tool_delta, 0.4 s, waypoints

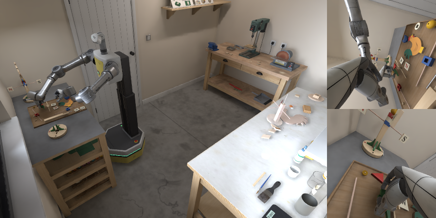R -1278 1181 1646, -1 100 0, -31 0 95, 13, tips 16 30 122, 18 71 123, 7 47 71, -11 44 63. L -1015 1023 1539, -68 69 -24, 53 23 -82, 10, tips 17 -32 122, 18 -70 124, 7 -47 80, -11 -43 71. Base. Camera 2081, 0 59 81, 100 0 0

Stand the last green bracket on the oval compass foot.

R500500484500499500487t501512497i502489496m500501497r500502498 L500500500500500500499t500500500i500501500m500500500r500499499 B499500500
